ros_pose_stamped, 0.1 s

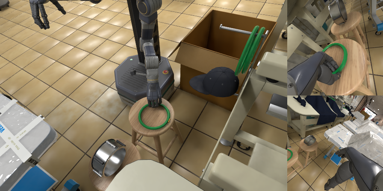R 479 7 976, -1 13 -99, 97 25 2, 96, tips 15 -12 123, 21 106 124, 4 106 125, -13 107 122, -28 104 102. L 379 371 484, 3 -4 -100, -82 -57 0, 12, tips 16 -31 124, 21 -59 125, 4 -56 125, -12 -60 121, -28 -55 109. Camera 831 771 1309, -45 -45 -77, -57 81 -14
right_pose: {position: {x: 0.4785, y: 0.0065, z: 0.9757}, orientation: {x: -0.611, y: -0.788, z: -0.049, w: 0.045}}
right_gripper: {position: 0.0960}
right_thumb: {thumb_x: 0.0149, thumb_y: -0.0120, thumb_z: 0.1231}
right_index: {index_x: 0.0211, index_y: 0.1056, index_z: 0.1242}
right_middle: {middle_x: 0.0039, middle_y: 0.1063, middle_z: 0.1253}
right_ring: {ring_x: -0.0126, ring_y: 0.1067, ring_z: 0.1216}
right_little: {little_x: -0.0281, little_y: 0.1043, little_z: 0.1022}
left_pose: {position: {x: 0.3790, y: 0.3708, z: 0.4841}, orientation: {x: 0.886, y: -0.462, z: 0.022, w: 0.011}}
left_gripper: {position: 0.0116}
left_thumb: {thumb_x: 0.0161, thumb_y: -0.0309, thumb_z: 0.1242}
left_index: {index_x: 0.0209, index_y: -0.0589, index_z: 0.1253}
left_middle: {middle_x: 0.0037, middle_y: -0.0562, middle_z: 0.1251}
left_ring: {ring_x: -0.0119, ring_y: -0.0601, ring_z: 0.1210}
left_little: {little_x: -0.0277, little_y: -0.0552, little_z: 0.1093}

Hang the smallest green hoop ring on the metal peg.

right_pose: {position: {x: 0.4788, y: 0.0066, z: 0.9756}, orientation: {x: -0.611, y: -0.788, z: -0.049, w: 0.045}}
left_pose: {position: {x: 0.3790, y: 0.3708, z: 0.4832}, orientation: {x: 0.887, y: -0.462, z: 0.023, w: 0.012}}
left_gripper: {position: 0.0005}
left_thumb: {thumb_x: 0.0184, thumb_y: -0.0572, thumb_z: 0.1143}
left_index: {index_x: 0.0199, index_y: -0.0428, index_z: 0.1193}
left_middle: {middle_x: 0.0045, middle_y: -0.0481, middle_z: 0.1212}
left_ring: {ring_x: -0.0119, ring_y: -0.0587, ring_z: 0.1204}
left_little: {little_x: -0.0277, little_y: -0.0532, little_z: 0.1092}
